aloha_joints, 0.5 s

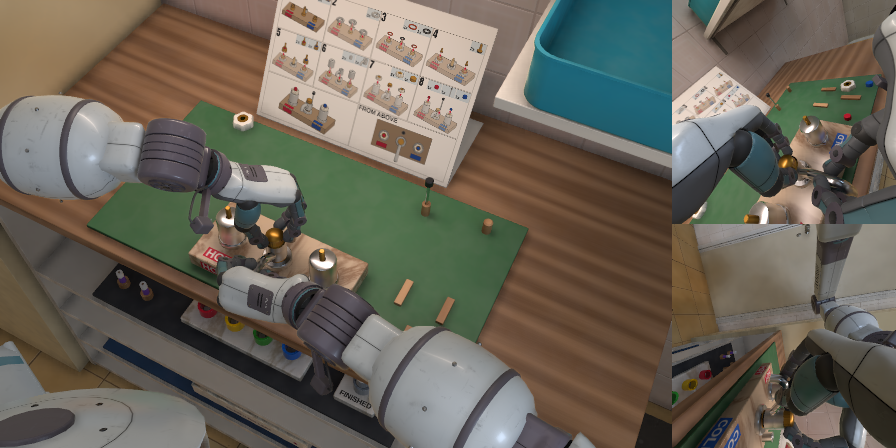R joints 129 25 -98 124 71 -18 -34, 522 266 108, 45 61 -65, -68 71 20, 7, tips 21 44 153, 29 74 155, 6 68 152. L joints 125 84 -80 136 72 -66 40, 594 312 111, 2 1 -100, -96 27 -2, 18, tips 27 -36 153, 34 -77 154, 9 -72 153. Torso joints 275. Base. Camera 237 -276 1043, 38 46 -80, 76 -65 -1
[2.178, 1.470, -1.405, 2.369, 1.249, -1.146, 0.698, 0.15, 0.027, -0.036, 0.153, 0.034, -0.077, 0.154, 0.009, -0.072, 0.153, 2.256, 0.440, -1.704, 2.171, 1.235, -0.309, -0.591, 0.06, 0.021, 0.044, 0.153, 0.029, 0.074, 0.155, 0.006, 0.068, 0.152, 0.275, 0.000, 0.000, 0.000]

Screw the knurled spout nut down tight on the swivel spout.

[2.173, 1.480, -1.401, 2.355, 1.297, -1.109, 0.603, 0.00, 0.024, -0.072, 0.139, 0.031, -0.057, 0.147, 0.008, -0.058, 0.147, 2.061, 0.399, -1.518, 2.244, 0.840, -0.619, -0.240, 0.00, 0.022, 0.060, 0.148, 0.029, 0.058, 0.149, 0.006, 0.062, 0.148, 0.275, 0.000, 0.000, -0.001]
